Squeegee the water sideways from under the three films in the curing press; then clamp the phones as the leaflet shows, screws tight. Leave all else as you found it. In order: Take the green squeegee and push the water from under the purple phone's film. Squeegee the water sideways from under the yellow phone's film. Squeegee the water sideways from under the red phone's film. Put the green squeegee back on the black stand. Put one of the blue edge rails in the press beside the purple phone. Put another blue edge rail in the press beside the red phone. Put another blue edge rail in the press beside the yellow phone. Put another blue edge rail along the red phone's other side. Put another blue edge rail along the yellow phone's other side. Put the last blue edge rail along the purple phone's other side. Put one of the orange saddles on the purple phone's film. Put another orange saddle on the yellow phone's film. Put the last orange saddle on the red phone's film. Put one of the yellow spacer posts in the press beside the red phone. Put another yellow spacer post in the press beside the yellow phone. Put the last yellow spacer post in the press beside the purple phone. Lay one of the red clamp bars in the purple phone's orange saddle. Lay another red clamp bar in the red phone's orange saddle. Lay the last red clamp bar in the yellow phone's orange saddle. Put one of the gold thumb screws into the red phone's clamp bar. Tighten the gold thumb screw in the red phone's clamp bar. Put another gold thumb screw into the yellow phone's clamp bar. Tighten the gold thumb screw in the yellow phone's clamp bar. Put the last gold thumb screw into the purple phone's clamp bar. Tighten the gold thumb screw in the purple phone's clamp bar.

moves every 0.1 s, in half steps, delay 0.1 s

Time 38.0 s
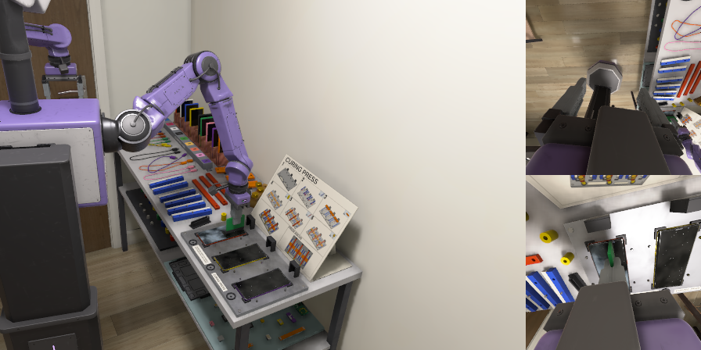C528 R495712562500600500551499414004e461581573 L339633611500600500595500531094e309564534

R472508547e477502518
R471506550e477500516
R470502543e474498515
R460496524e479486503
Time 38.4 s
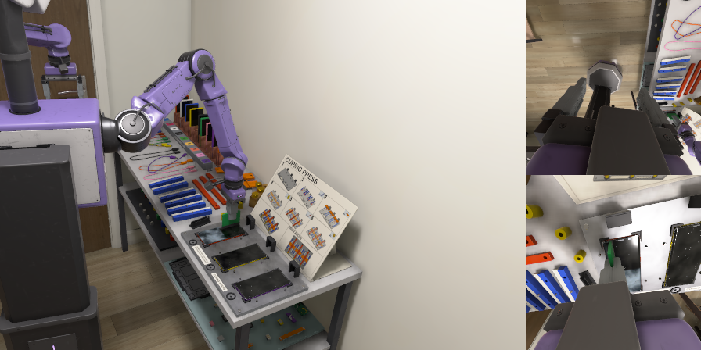C528 R490712569500600499551499414004e456581576 L339633611500600500595500531094e309564534

R452488492e491472486
R455488453e525464459
R466494421e555468435
R485508418e569486435
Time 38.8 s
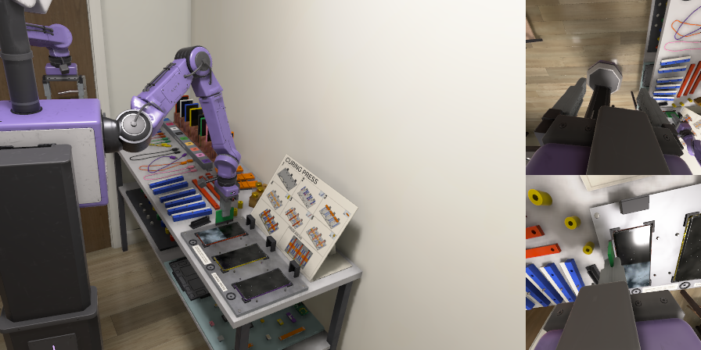C528 R484711568500600500551500414004e458576571 L339633612500600500595500531094e309564534

R501518433e563502447
R515518448e549508463
R523510456e534510474
R525508455e528510480
